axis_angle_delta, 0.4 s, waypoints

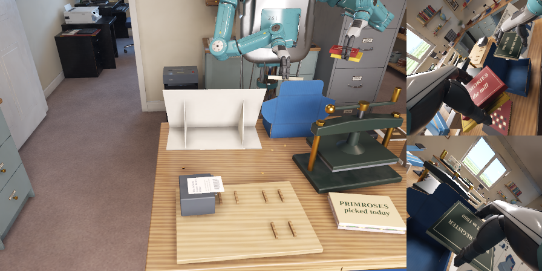R 430 -53 266, 34 -3 -94, 94 -8 34, 96, tips 15 -12 123, 21 106 124, 4 105 125. L 422 218 360, 0 0 -100, -82 57 0, 83, tips 14 4 125, 21 -94 126, 4 -95 127. Base. Camera 1692 -473 755, -85 4 -53, 5 100 -1

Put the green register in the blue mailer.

right position: 0.2 4.0 -9.0; rotation: 0.27 0.94 0.21 0.4; gripper: 8.7; thumb: 0.0 2.0 0.4; index: -0.1 -1.3 0.4; middle: 0.0 -0.5 0.1
left position: 0.0 0.0 0.0; rotation: -0.76 -0.63 0.14 0.2; gripper: 6.8; thumb: 0.1 -2.2 0.2; index: 0.0 1.7 0.1; middle: 0.0 0.4 -0.2
base: 0.0 0.0 0.0
